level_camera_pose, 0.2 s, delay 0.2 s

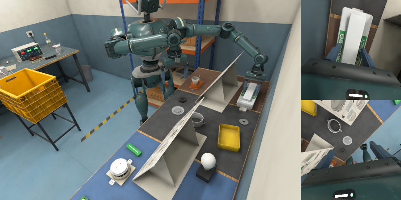R 82 448 755, 0 100 0, -96 0 -27, 110. L 592 684 903, -21 94 -28, -80 0 60, 62. Base. Camera 754, -6 61 79, 99 10 0
R521612439500600500404500473110 L648671476479594472420500560062 B500500500

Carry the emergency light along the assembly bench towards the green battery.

R520612439 L648671476480594472420500560022
